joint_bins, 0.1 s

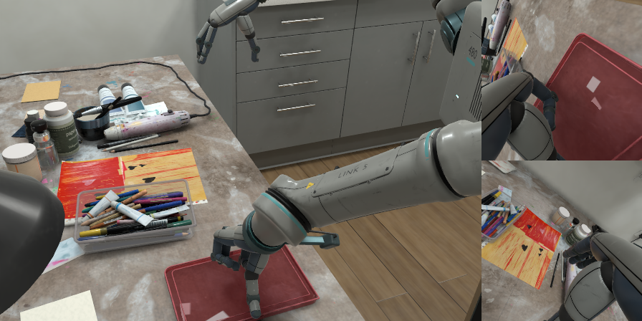R joints 151 43 37 105 -58 -54 50, 575 -166 246, 0 0 -100, 98 22 0, 93, tips 15 -10 122, 21 103 119, 4 105 123, -13 105 119, -28 101 98. L joints 133 51 19 110 -56 -21 -45, 530 240 3, 25 24 -94, -35 93 15, 93, tips 15 37 105, 19 -31 74, 4 -132 103, -8 -26 68, -19 -29 65. Torso joints 708. Camera 493 765 570, 5 -85 -53, -100 -6 0

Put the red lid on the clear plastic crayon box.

128 128 128 128 128 128 128 255 128 128 128 128 128 128 128 128 128 128 128 128 128 128 128 127 130 127 128 127 128 126 255 128 128 128 128 128 128 128 128 128 128 128 128 128 128 128 128
